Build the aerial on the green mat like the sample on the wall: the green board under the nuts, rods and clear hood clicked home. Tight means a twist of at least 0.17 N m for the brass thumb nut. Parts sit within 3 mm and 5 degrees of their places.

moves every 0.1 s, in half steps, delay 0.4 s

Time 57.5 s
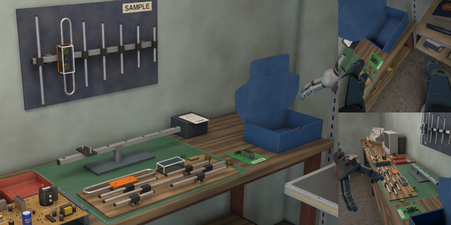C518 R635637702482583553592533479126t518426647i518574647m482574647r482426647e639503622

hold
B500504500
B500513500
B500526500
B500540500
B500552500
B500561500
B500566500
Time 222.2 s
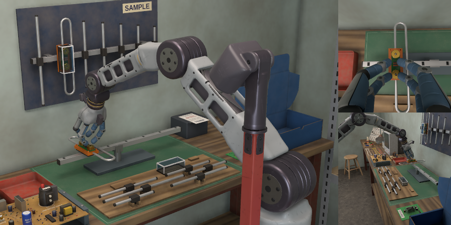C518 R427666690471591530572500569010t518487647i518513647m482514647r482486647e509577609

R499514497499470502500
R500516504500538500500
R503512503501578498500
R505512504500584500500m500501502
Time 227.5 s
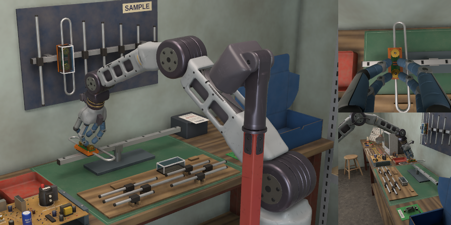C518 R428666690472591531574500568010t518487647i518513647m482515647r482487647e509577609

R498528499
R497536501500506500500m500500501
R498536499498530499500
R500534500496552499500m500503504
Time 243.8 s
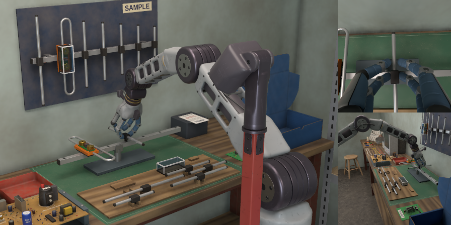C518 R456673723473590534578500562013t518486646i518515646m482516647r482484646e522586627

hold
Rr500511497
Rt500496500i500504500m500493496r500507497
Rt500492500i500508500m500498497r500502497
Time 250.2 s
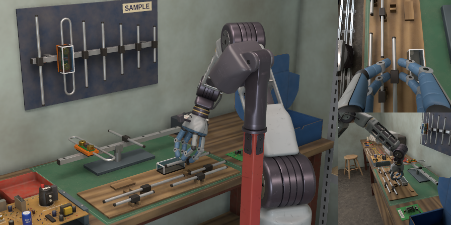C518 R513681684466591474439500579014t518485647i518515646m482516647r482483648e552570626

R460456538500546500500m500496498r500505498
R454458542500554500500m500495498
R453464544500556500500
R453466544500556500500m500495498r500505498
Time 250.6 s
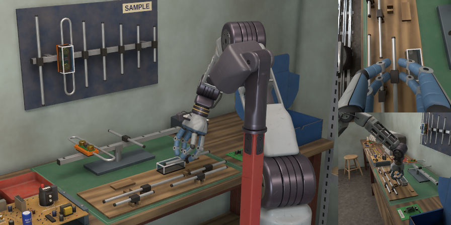C518 R512679686465591477444500583014t518485647i518515646m482516648r482483648e552568625

R452470546502556501500
R453472544500558500500
R453474544500558500500m500494498r500506498
R453478544500556500500
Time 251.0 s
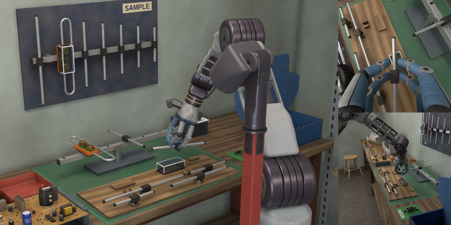C518 R503671694459591489476500597014t518485647i518515646m482516647r482484647e551566622

R452482546502556501500
R452484546502556501500m500494497
R451488543500558500500
R451494543500556500500m500493497r500507497
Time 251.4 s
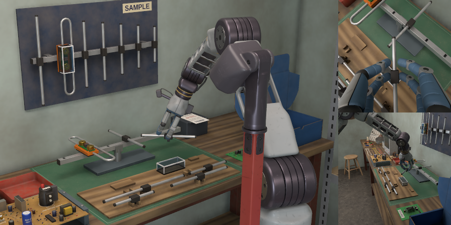C518 R494665704458591506515500599014t518485647i518515646m482516647r482484647e547565620

R454502542501554498500
R462516537503546499500m500493498
R471528525502532501500r500507498
R486528514500518500500
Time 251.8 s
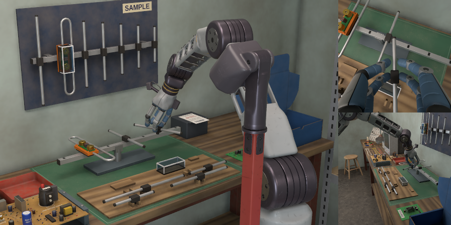C518 R483661715465591523556501583014t518485647i518515646m482516646r482484647e539568621

R494516504500508500500r500508498
Rm500492498
hold
hold
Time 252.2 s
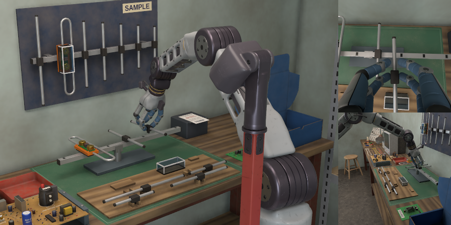C518 R476665721473591532577500564014t518485647i518515646m482516646r482484647e533574623

hold
R494502526502500501500
R487508551r500509497
R481514566501500503500m500491497
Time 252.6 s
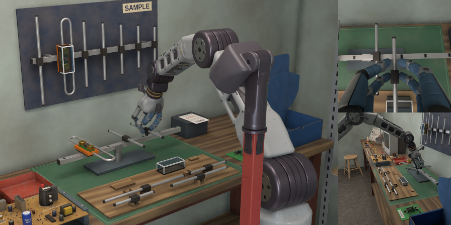C518 R476666722473591533578500563014t518485647i518515646m482516647r482484647e533574623

R481516561503500503500
R487520546
R493526525
R496526509
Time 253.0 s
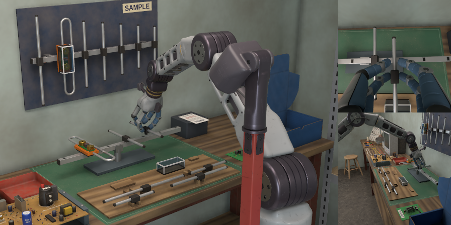C518 R474667728473590534578500563014t518485647i518515646m482516647r482484647e531581628

R499526502r500510497
R500518500m500490497
hold
Rr500510496
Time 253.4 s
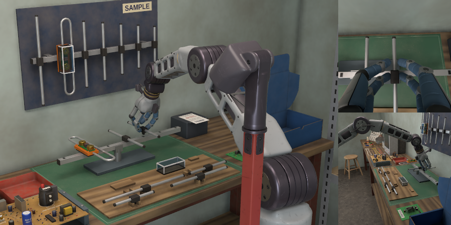C518 R472670736472590535578500563014t518485647i518515646m482516647r482484647e530588633

hold
hold
hold
Rt500497500i500504501m500493497r500507497
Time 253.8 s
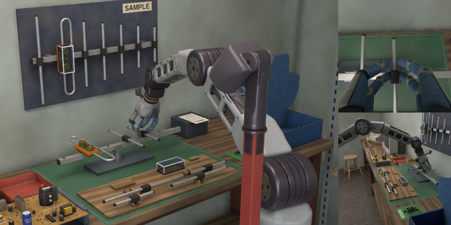C518 R472674736472589535578500563014t518485647i518515646m482516647r482484647e529590634

Rt500493500i500507500m500497497r500502497
Rt500490500i500510500m500502497r500498497
Ri500508500m500505498r500495498
Rm500506499r500494499
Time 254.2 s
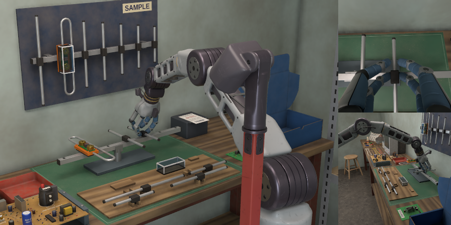C518 R472674736472589535578500563014t518485647i518515646m482516647r482484647e529590634

Rm500507501r500493501
Rm500506502r500495502
Rr500496502
hold
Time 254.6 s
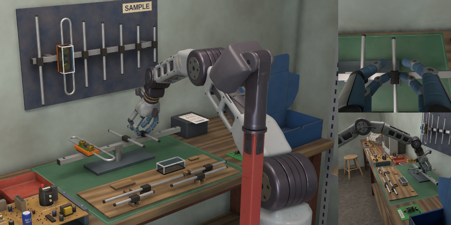C518 R472674736472589535578500563034t518475647i518524647m482519644r482481644e529590634

hold
R500476500t500504500i500496500m500497500r500503500
R503454497500498500500t500505500i500495500m500496500r500504500
R522446483500486500500m500496500r500504500
R541460466500470500500t500503499i500496499
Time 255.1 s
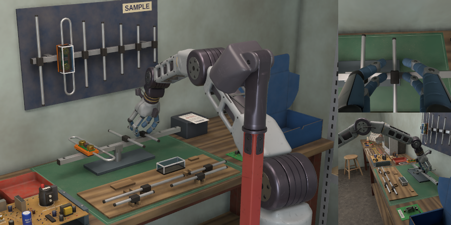C518 R472674736472589535578500563035t518474647i518525647m482526646r482474646e529590634

R562472451500456500500t500508497i500489496m500490497r500510497
R571488444498448499500t500501500i500499500m500499500r500501500
R577500439498444499500t500498501i500503501
R575506439498442499500
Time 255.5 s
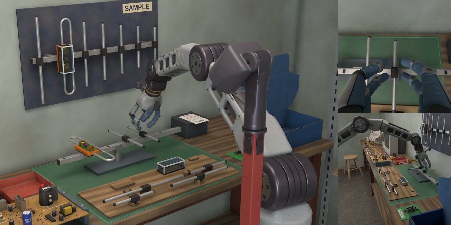C518 R476665733469589532572500570025t518479647i518521647m482522646r482478646e533582631

R576510437498442499500
R575516439498442499500
R575518439498442499500
R575522439499442497500
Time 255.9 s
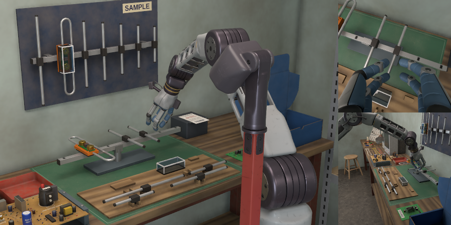C518 R488664722461590521546500589022t518481646i518519646m482519646r482480646e542574627

R575524439501442498500
R573526438501442498500
R573530438498442499500
R572534440498444499500
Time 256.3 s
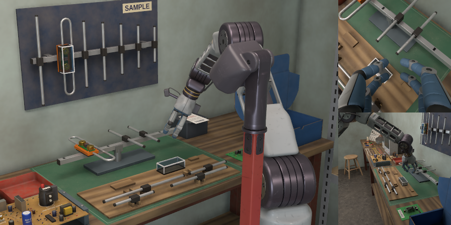C518 R503667709456590503507500600024t518480647i518520646m482520646r482479646e550569625

R568540445499446497500
R560540450501452498500
R542540463501464498500
R529534475498478499500
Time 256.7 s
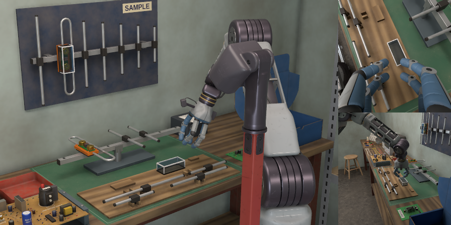C518 R518673696459590487468500595024t518480647i518520646m482520646r482479646e557567625

R513522488498490499500
hold
hold
hold
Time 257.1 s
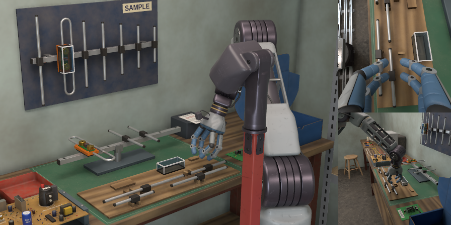C518 R530682686466591475441499581024t518480647i518520646m482520646r482479646e561569627

hold
R501516503500498500500
R505530504501496498500
R506538502
R502532501
R500520500
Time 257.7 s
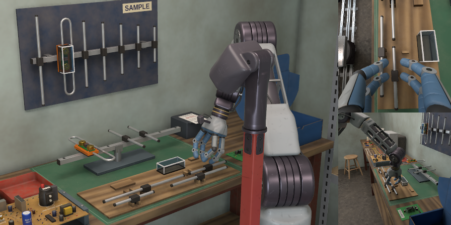C518 R530683686466590474440500580024t518480647i518520646m482520646r482479646e561569628

hold
R500500500
Rt500503500i500497500m500497500r500503500
Rt500505500i500495500m500496500r500504500
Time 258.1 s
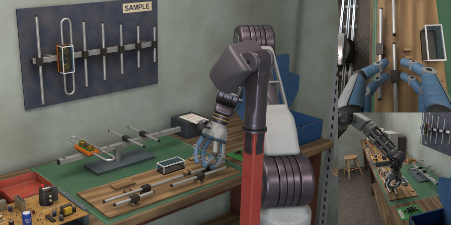C518 R531690686467591474438500579024t518480647i518520646m482520646r482479646e560573630

Rm500496500r500504500
Rt500501500i500499500m500499500r500501500
Rt500504498i500493498m500493498r500507498
Rt500510496i500486494m500485494r500515494
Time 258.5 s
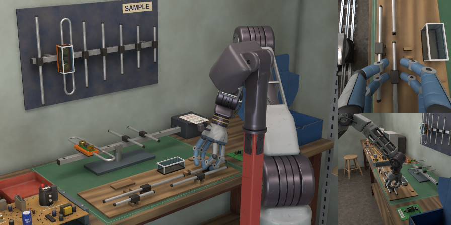C518 R531690686467591474438500579022t518482647i518519646m482519646r482481646e560573630

R500490500t500514493i500479490m500478490r500522490
R500472500t500511495i500484492
R500458500t500492504i500510505m500500501r500501501
R500456500t500492504
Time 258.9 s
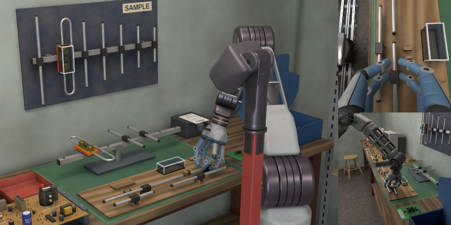C518 R531690686467591474438500579011t518487645i518513645m482516646r482484646e560573630

R500468500r500501501
Rm500498500
R500496500r500503500
Rm500497500
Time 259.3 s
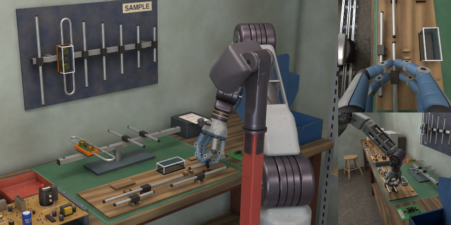C518 R531684686467591474438500579003t518489645i518508644m482516646r482483646e561570628

hold
R499498504500502500500m500496499r500504499
R489484513499512502500
R477468527499526502500m500495498
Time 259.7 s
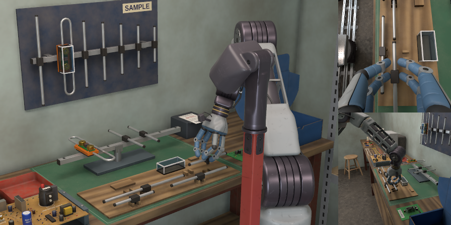C518 R531681686467591474438500579013t518485647i518515647m482517647r482483648e561569627

R465462542500540500500r500504498
R457466552500550500500
R453470557499556502500r500505498
R452472559499558502500m500495498r500505498
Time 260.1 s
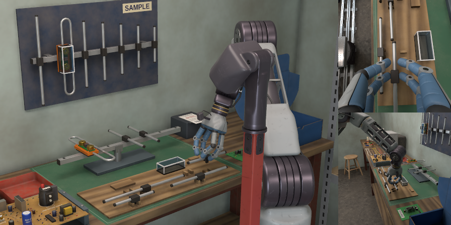C518 R529678689464590477445500584013t518485647i518515647m482517647r482484648e561568626

R452474559501558503500
R450478558501558503500r500506498
R450478558501558503500
R450482558499556502500m500494498
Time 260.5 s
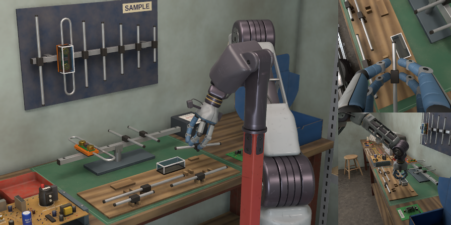C518 R519672700458590490479501598014t518485647i518515647m482516647r482484647e559568626

R452482559502556501500
R450486558502556501500r500507498
R448486557502558501500
R450488558501558503500r500507497
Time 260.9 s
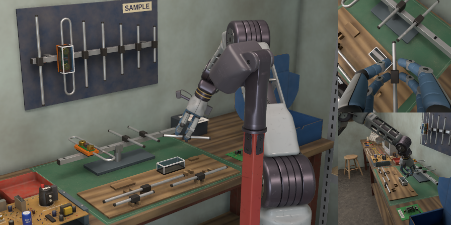C518 R510668711456590506514501599014t518485647i518515647m482516647r482484647e556568625

R451492554501554503500m500493498
R455498551502550501500r500507497
R463506540502540501500
R476514529502530501500m500492497r500507498
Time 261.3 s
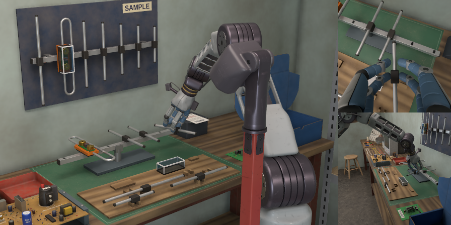C518 R499664725462589525555501583014t518485647i518515647m482516647r482484647e548571626

R488510515
hold
Rr500508497
Rm500492497
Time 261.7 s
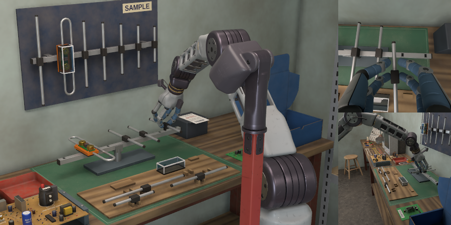C518 R492665733470589535577501564014t518485647i518515647m482516647r482484646e542576629

hold
hold
R495506524498502499500r500509498
R488510549497502497500m500491497
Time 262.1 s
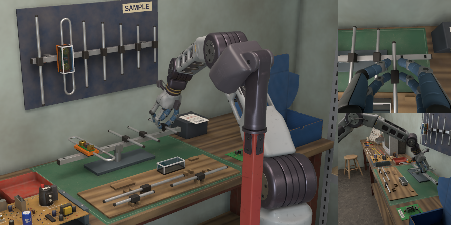C518 R492666734471589536578501563014t518485647i518515647m482516647r482484647e541577629

R481518568
R482516564497500497500r500509497
R488522547
R494524526
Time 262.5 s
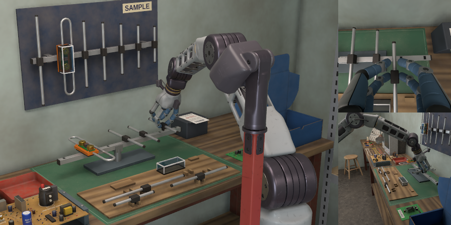C518 R491667739472589535578501562014t518485647i518515647m482516647r482484647e540582633

R496526509r500510496
R499528504
R500516500m500490497
hold
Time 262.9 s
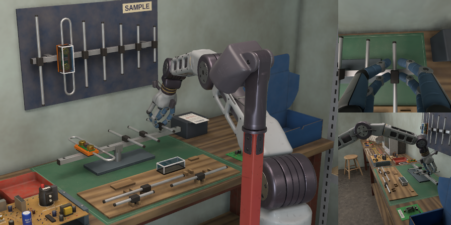C518 R488670748473590533578500562014t518485647i518515647m482516647r482484647e537596640

R500502500
R500502500r500510496
hold
hold
